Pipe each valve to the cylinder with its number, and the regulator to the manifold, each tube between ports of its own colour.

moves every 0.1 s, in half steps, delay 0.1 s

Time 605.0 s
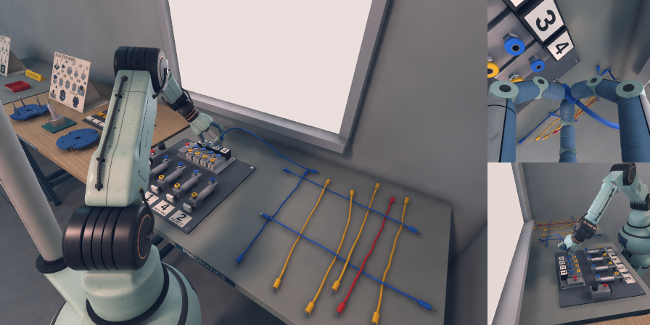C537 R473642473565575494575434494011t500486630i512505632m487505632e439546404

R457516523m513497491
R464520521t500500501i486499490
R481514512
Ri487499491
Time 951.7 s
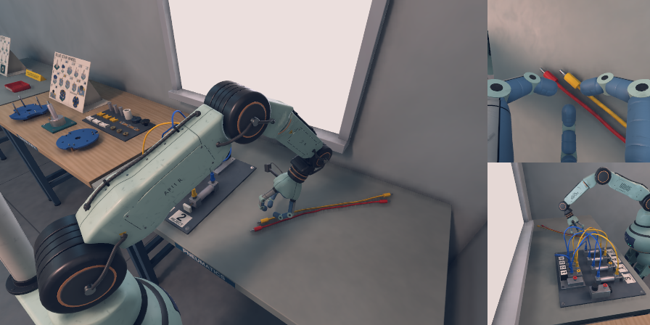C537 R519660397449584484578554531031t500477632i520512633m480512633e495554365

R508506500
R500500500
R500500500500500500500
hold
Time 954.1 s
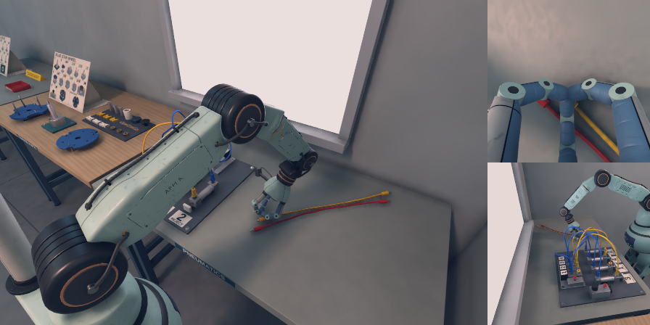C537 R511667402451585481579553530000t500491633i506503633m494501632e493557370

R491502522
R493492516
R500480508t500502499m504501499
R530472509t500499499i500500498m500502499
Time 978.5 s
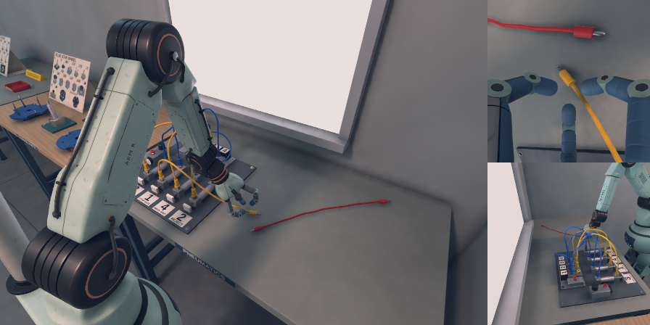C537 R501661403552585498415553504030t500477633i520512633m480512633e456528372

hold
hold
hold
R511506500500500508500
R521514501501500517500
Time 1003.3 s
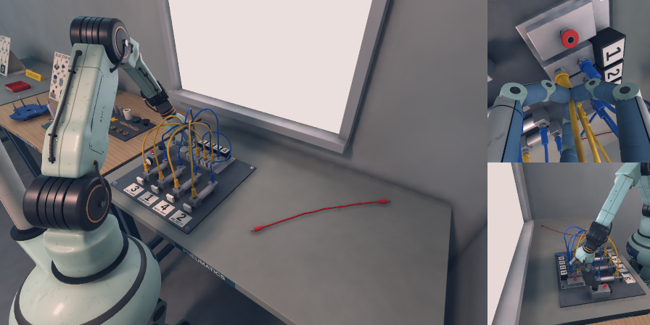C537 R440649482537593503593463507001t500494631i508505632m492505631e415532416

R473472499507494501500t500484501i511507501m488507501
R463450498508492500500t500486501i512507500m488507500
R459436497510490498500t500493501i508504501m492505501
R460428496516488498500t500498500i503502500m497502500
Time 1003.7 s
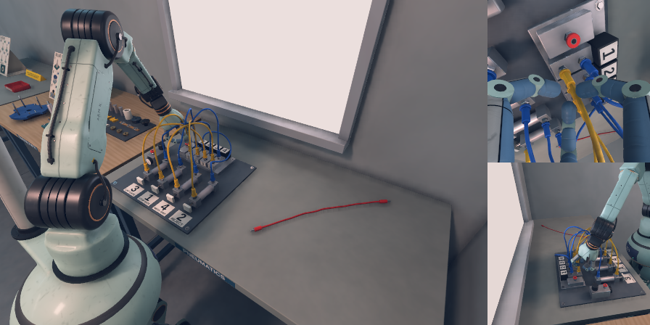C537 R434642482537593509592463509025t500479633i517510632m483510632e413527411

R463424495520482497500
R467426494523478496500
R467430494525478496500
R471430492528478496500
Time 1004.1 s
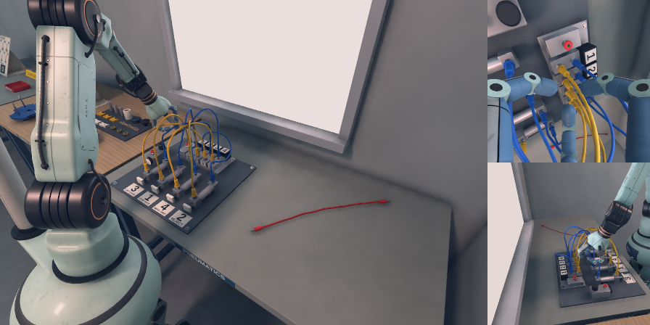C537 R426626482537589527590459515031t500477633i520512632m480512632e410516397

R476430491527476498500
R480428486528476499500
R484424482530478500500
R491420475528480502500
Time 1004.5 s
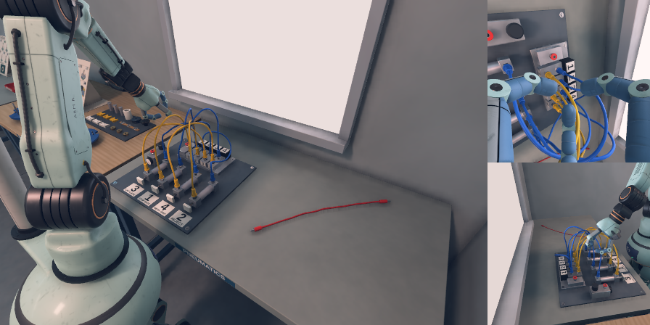C537 R421609480531580551586453521031t500477633i520512632m480512632e410508379

R506420467527482503500
R531430452526486502500
R556450440520492502500
R574472435511496502500
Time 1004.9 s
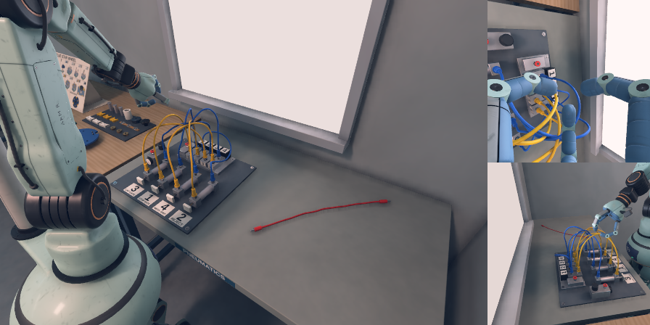C537 R422592473522567571583450522031t500477633i520512632m480512632e413503356

R582492437504500501500i500499500
R586504438503504500500
R584510439500506500500
R589512438500508500500
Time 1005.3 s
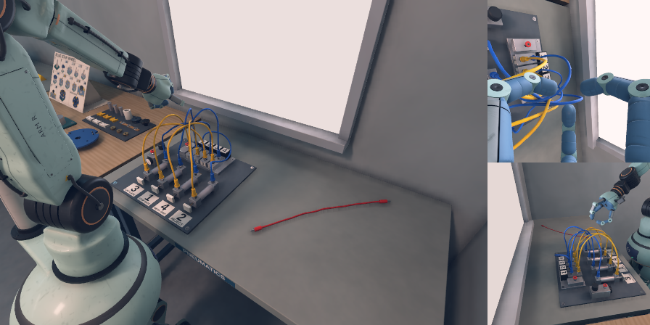C537 R439589459520563575584449520031t500477633i520511632m480512632e409502341

R587512439500510500500
R587512439499510501500
R587514439497510503500
R586516441493510507500
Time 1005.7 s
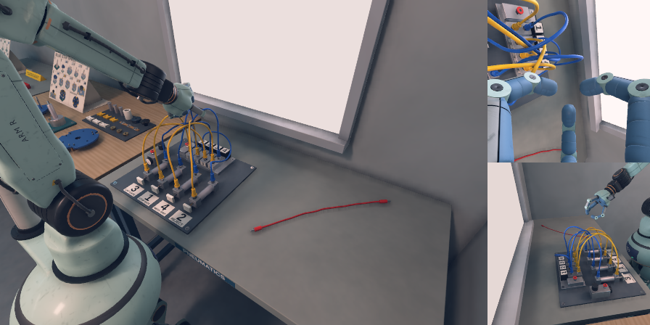C537 R458591446524563574585450515031t500477633i520511632m480512632e403502340

R587520439490508510500
R583528441488506513500
R580538441484504517500
R572548444479502522500
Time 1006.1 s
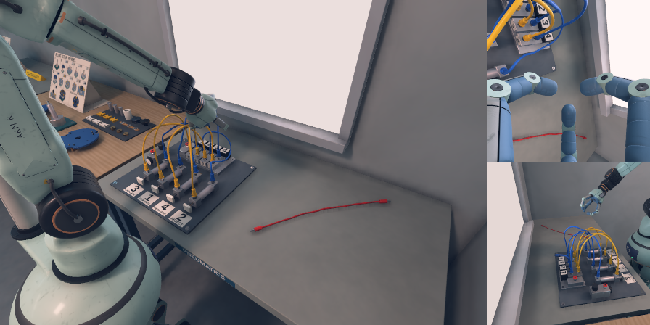C537 R477595432522569569590458513031t500477633i520511632m480512632e404502349

R565558443477500525500
R555562450477498528500
R547564456477494528500
R540564461477492528500
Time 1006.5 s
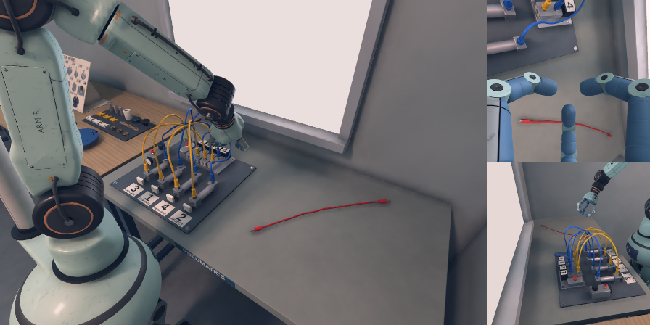C537 R491608420507582557596478519031t500477633i520511632m480512632e422504359

R536564462477492528500
R531564466477490525500
R529562467475490523500
R529562467474488522500
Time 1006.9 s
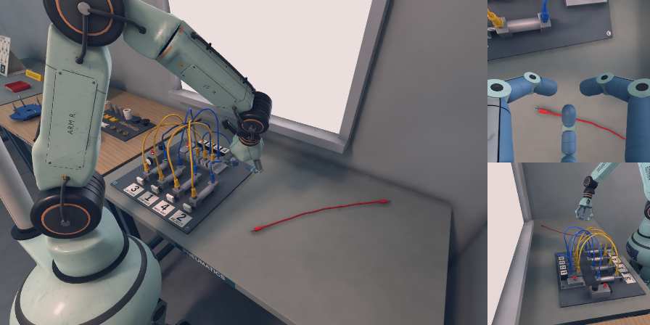C537 R498622411486590542596503528031t500477633i520511632m480512632e443511365

R530562468474488522500
R529562469472488521500
R529560469471488519500
R526558472471486516500
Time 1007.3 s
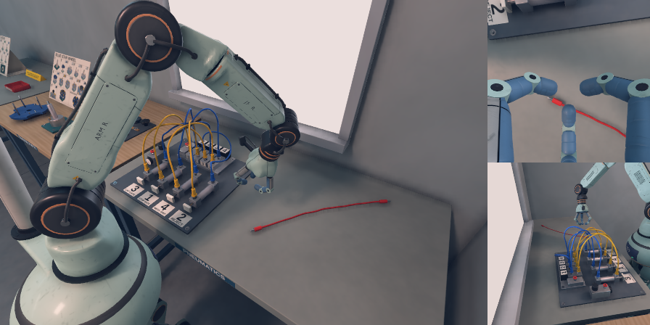C537 R504636403467592521591525534031t500477633i520511632m480512632e461522371

R525556474471486514500
R523554475471488511500
R522548477472490509500
R519544477473492508500
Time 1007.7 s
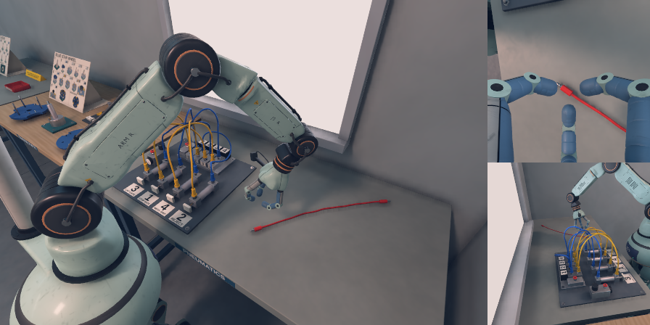C537 R509648396455589497583543535031t500477633i520511632m480512632e474537377

R519544477478494506500
R519544477487500505500
R518542478496504502500
R512528484499504501500
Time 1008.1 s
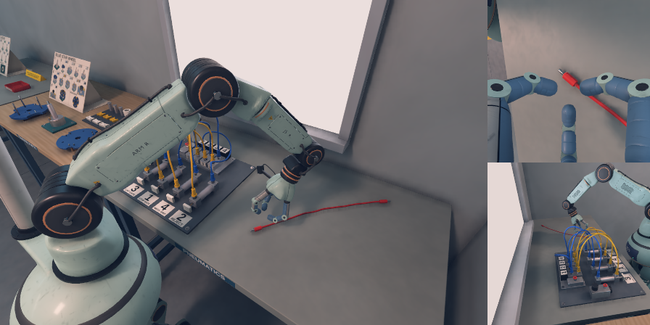C537 R514658391451585481580553530031t500477633i520511632m480512632e482549380

hold
hold
hold
R477516495500496500500
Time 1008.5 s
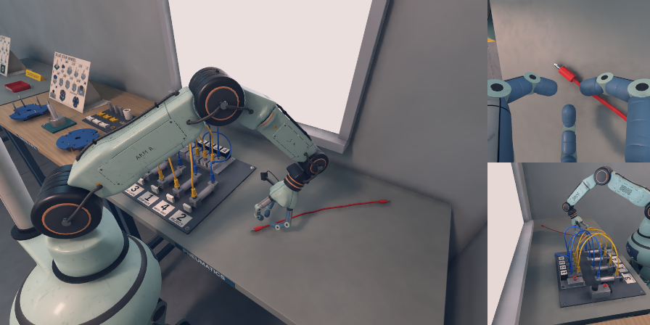C537 R515661389450585482580553529031t500477633i520511632m480512632e484552379

R457532490500494500500
R466538493501496499500
R483534495t500505500i496498500m504498500
R494526497
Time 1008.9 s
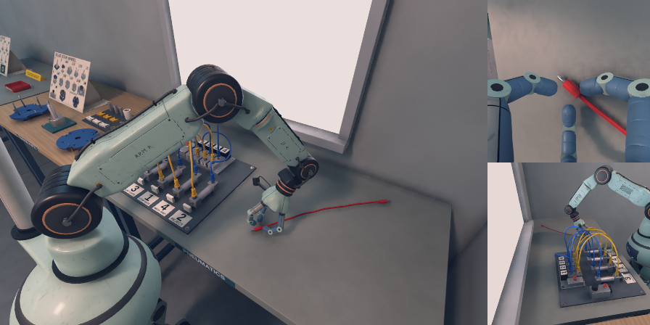C537 R509667387451585481579553531031t500477633i520511632m480512632e483551380

R500514500t500504500i496498500m504498500
R500510500t500504500i496499501m504499501
R499510499t500501500i496500501m504500501
R499510499t500498500i496500501m504500501
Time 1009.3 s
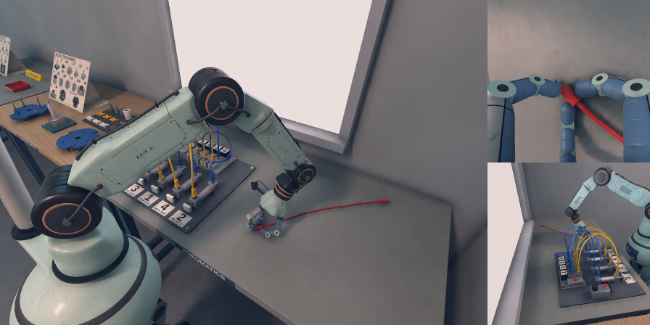C537 R509670387451585481579552531020t500482633i516507632m483508632e484552380

Ri495500501m504500501
Ri495500501m504500501
Ri495500501m505500501
R496502499t500503499i497501499m503501499
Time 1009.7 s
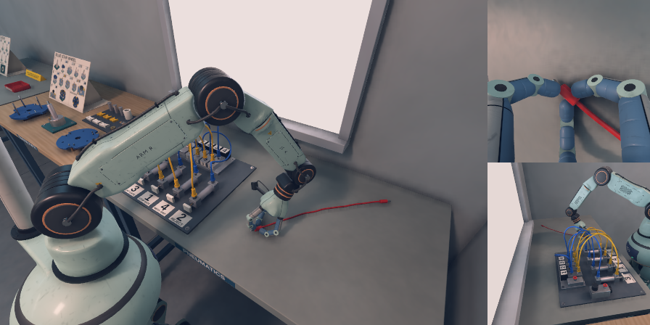C537 R509670387452585481580552531016t500480633i513504633m486505632e484552380

R496494499t500506497i494499495m507500496
R499484499t500509495i490497492m510497492
R500474500
R500462500i490496493
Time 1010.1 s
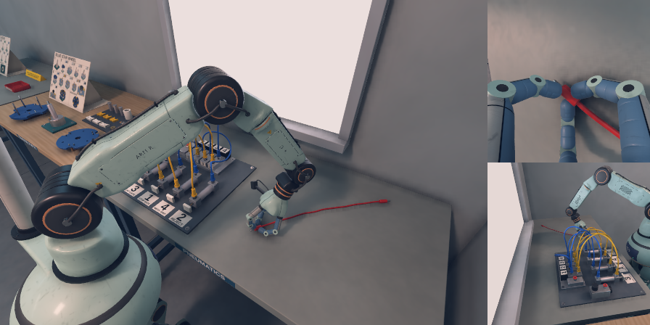C537 R508669387451585481579552531013t500483632i512505632m488506632e483551380

R500456500t500506496
R500472500
R500490500
hold
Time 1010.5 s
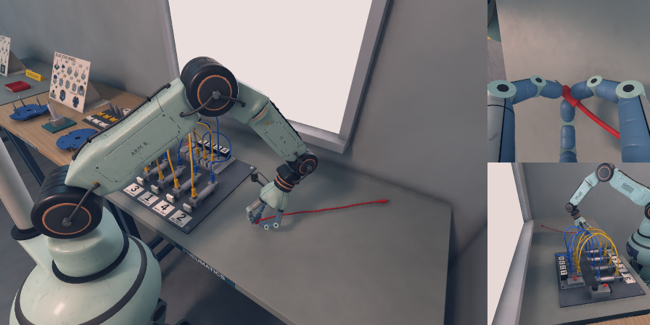C537 R508661387451585481579552531013t500483632i512505632m488506631e481547379

hold
hold
R501488542500504500500
R503474585500508500500
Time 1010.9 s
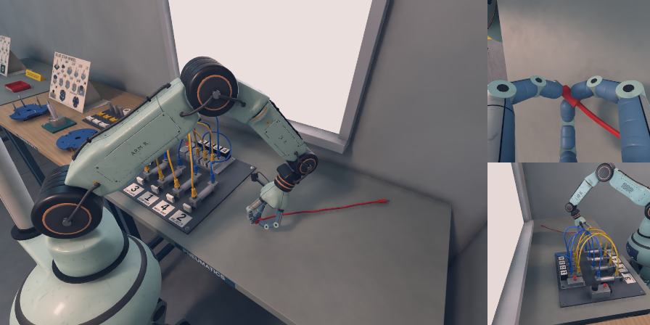C537 R508661387451585481579553531013t500483632i512505632m488506631e481547379

R502470603500508497500
R500470605503508491500
R500468602507510484500t500501500i489497493m511497493
R500468599509510478500t500500501
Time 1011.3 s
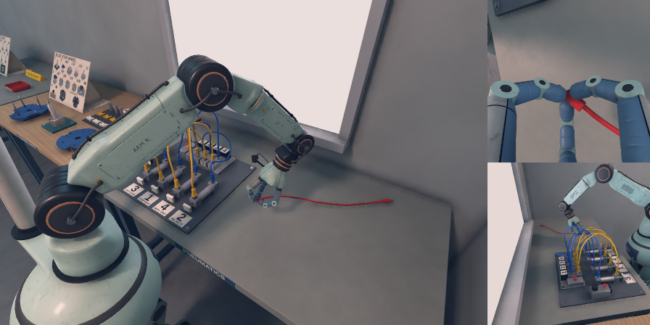C537 R509655408453587484582550527009t500488628i511504631m487505631e477547387

R499468600508508474500i489498493
R499468600508508474500t500500501
R500468602508510474500m512498493
R500470599508510474500i489499493
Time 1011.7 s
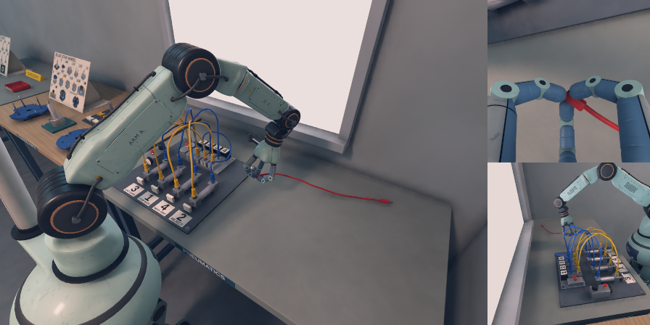C537 R509648430468594491591533523009t500488629i511504631m487504631e469542394

R500470599506508473500
R498468602506508473500i488499493
R493470601506510473500t500499502
R489472599506510473500m512499493
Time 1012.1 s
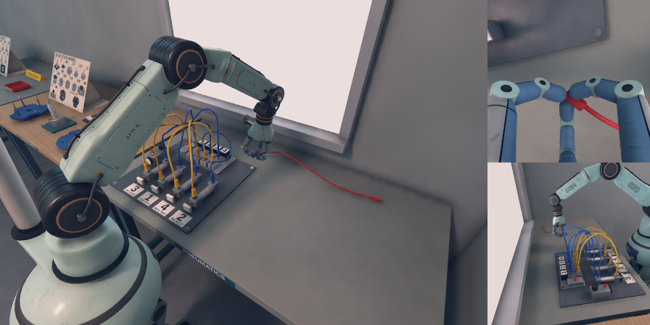C537 R509641452487599497597513518009t500488629i511504631m487505631e461541401

R479474601506508473500i488499492m512499492
R471476599503508473500
R461478595503508473500t500502498i490497493m510497493
R450480591503508473500
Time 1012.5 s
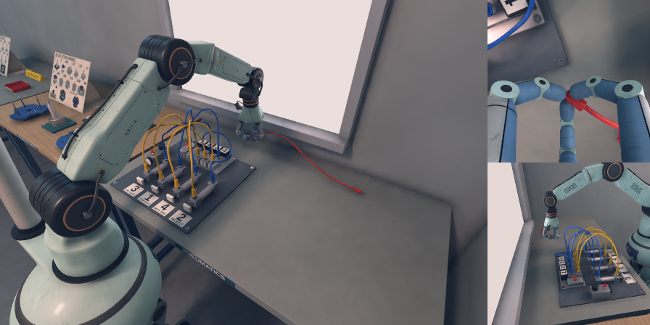C537 R506635474507600500599493511009t500487630i511504632m487505631e453542409

R439484585503508473500t500502499
R432488579503508473500t500501500
R424492572501506473500
R417494568501502473500
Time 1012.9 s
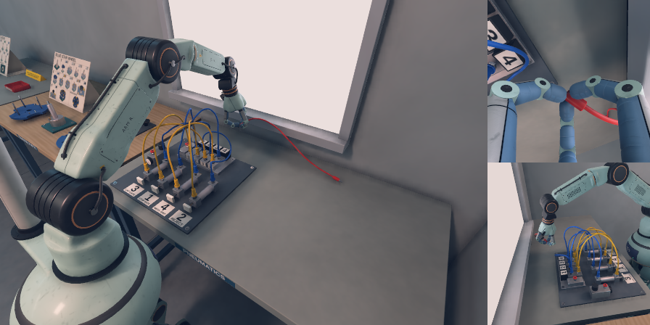C537 R493632493527596501596473504009t500488628i511504632m487505631e442544418

R411498559503500473500
R404498555502500472500
R404502547501500473500
R402506543501498473500
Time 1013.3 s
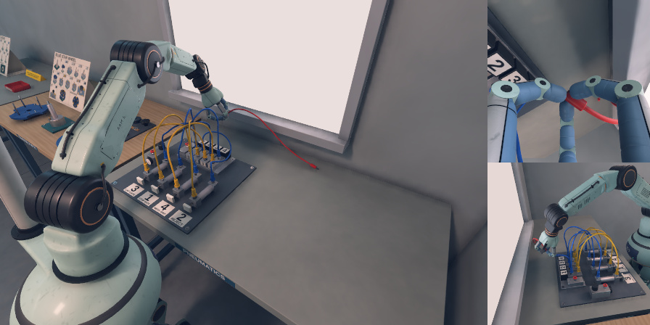C537 R474631507546589501589454503009t500488628i511504632m487505631e428548425

R398508533502500474500t500500501
R396514517502500474500
R405522487501500473500
R421528459501500476500
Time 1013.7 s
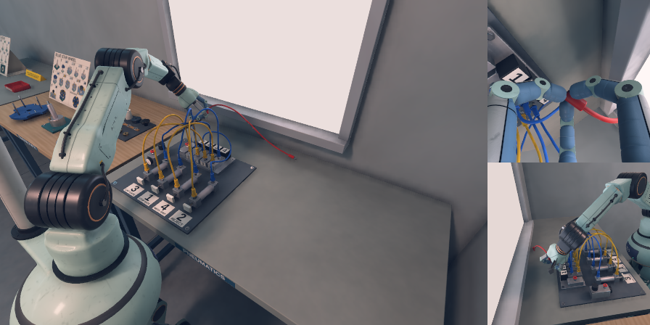C537 R453632514563578502578437503009t500488629i511504632m487505631e413553431

R442530445501500484500
R460532443
R473532450
R479530458
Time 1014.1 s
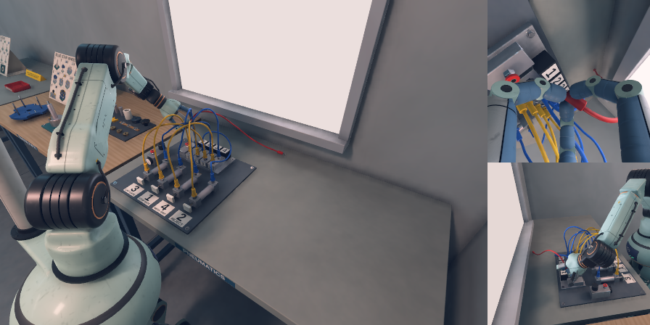C537 R439639503572569503569428502009t500488629i511504632m487505631e404549429

R482534467
R485532472
R491520483
hold
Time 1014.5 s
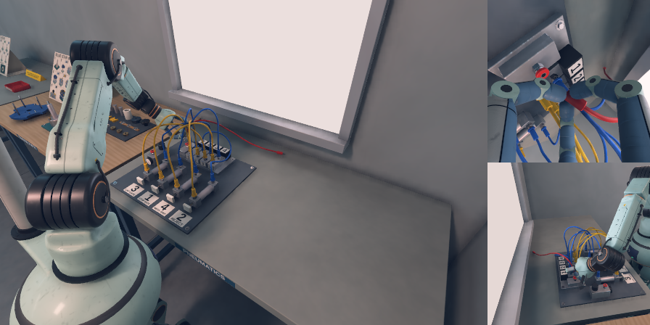C537 R435646495572569503569428502009t500488629i511504632m487505631e402547427

R500502500
Rm511498493
Ri489498493
hold
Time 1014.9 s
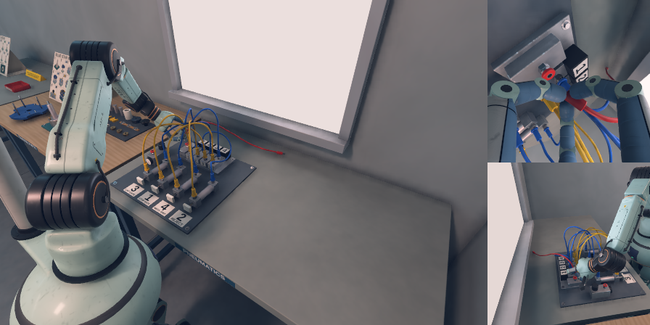C537 R435647495572570503569428502009t500488629i511504632m487505631e401548428

R502492510500502506500
R505478530499506516500
R508472541499510524500
R508478538501512528500
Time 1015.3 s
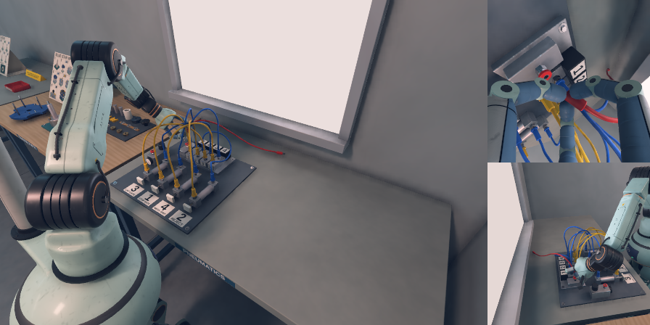C537 R435644498568573501573432501009t500488629i511504632m487505631e403548428

R503486535502514530500
R501490537502514530500
R497496538502514530500
R495502537504512531500
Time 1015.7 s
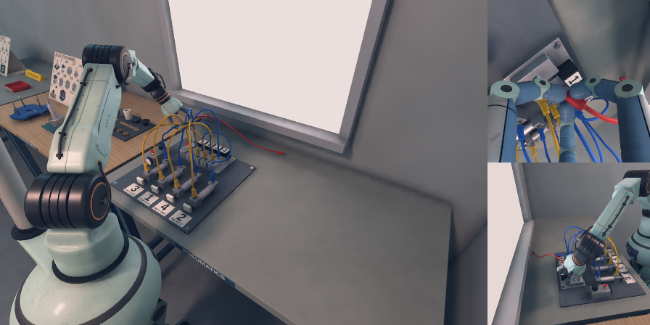C537 R435641506550587495586450492009t500488629i511504632m487505631e408551430

R493510537505512530500i489498492
R491514533505514530500
R490518531507514531500
R491520527508514529500
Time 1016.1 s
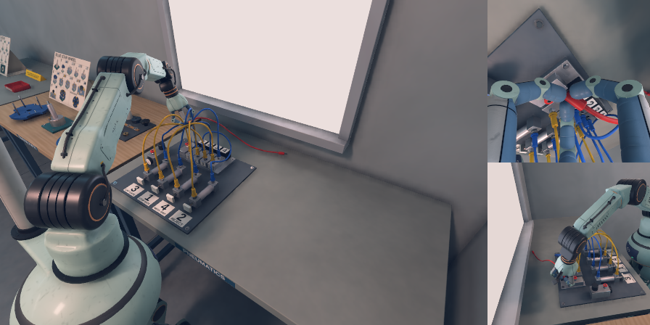C537 R433643514528596494594471482009t500488629i511504632m487505631e413560434

R491522527508514529500
R489524526508514529500
R489524526509514528500
R488524527511514529500t500500501
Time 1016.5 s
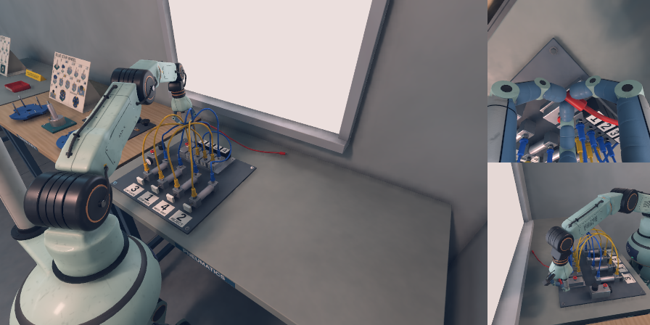C537 R430648520506600498595494471009t500488629i511504632m487505631e418569437

R488524524512512528500i489499492
R488526524512514528500
R487524523512514528500
R487526523514512529500
